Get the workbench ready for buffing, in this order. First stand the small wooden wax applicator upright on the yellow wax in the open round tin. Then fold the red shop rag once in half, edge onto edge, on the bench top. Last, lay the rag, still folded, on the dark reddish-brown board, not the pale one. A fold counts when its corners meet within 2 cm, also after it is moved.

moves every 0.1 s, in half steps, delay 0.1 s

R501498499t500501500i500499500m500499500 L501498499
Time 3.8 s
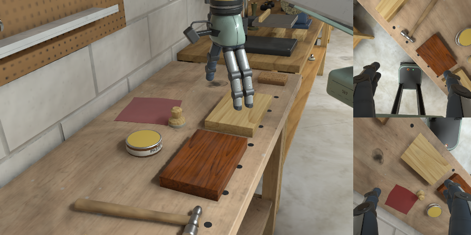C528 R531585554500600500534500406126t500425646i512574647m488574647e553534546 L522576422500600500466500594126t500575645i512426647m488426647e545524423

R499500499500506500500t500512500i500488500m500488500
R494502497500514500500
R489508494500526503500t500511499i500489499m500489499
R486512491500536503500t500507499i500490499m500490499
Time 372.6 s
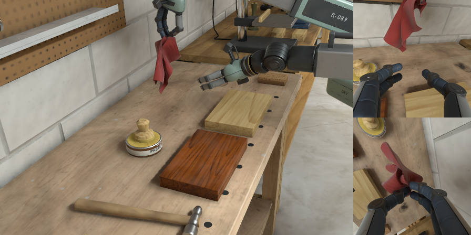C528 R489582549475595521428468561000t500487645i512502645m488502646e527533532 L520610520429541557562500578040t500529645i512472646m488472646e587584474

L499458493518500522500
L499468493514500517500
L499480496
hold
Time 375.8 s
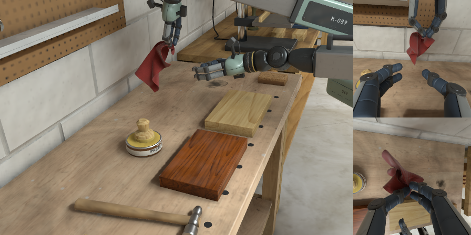C528 R492588549492595530543476587000t500487645i512502645m488502646e521538528 L515605525412524542543500590040t500529645i512472646m488472646e590588487

R501504499497532503500
R501502499497524503500
hold
hold
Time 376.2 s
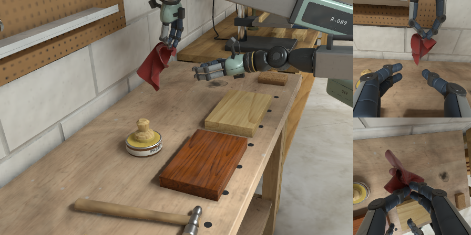C528 R493589549495596529557479580000t500487645i512502645m488502646e519538528 L515605525412524542543500590040t500529645i512472646m488472646e590588487

hold
hold
hold
hold
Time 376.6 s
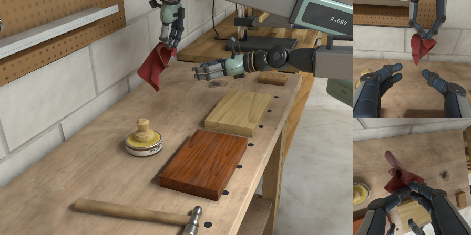C528 R493589549495596529557479579000t500487645i512502645m488502646e519538528 L515605525412524542543500590040t500529645i512472646m488472646e590588487

hold
hold
hold
hold
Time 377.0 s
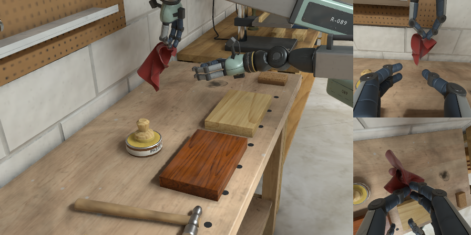C528 R493589549495596529557479580000t500487645i512502645m488502646e519538528 L515605525412524542543500590040t500529645i512472646m488472646e590588487

L490496504506498497500t500497500i500503500m500503500
L480496508512496492500t500498500i500501500m500501500
L466494516522494485500t500495499i500504499m500504500
L457494521527494480500t500499500i500501500m500500501
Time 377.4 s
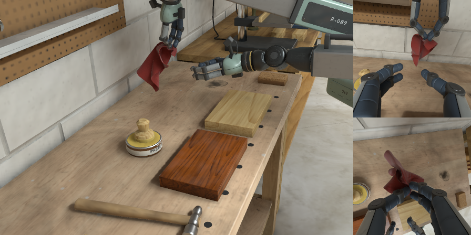C528 R493589549495596529557479580000t500487645i512502645m488502646e519538528 L512605527413526541541493591036t500527645i512474646m488474646e587587488

L448494527532494478500t500495499i500504499m500503499
L447494528532494478500t500499500i500500501m500501500
L446494527532492478500t500495499i500504499m500504499
L450492526532492478500t500500501i500500501m500501500
